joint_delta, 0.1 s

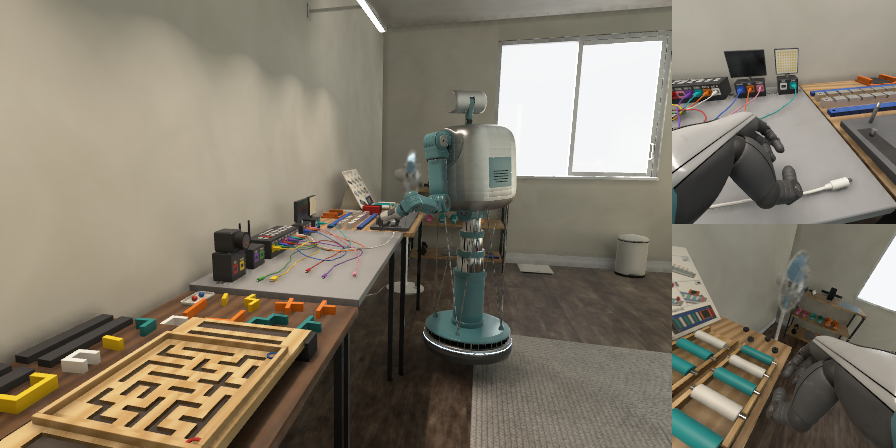R joints 32 24 -24 115 2 -98 82, 541 -235 188, 33 27 -90, 64 -77 0, 9, tips 18 30 106, 18 64 108, 6 43 74. L joints -3 -1 110 103 62 -104 -30, 81 520 51, 48 -39 -78, -64 -77 0, 13, tips 17 -27 106, 18 -67 108, 7 -43 74. Torso joints 352. Base. Camera -1476 1895 436, 81 -56 -18, -57 -82 0

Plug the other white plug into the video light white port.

R500500500499500501500500t500500500i500500500m500500499 L448496463465550499466500t500500500i500500500m500500500 B500500500
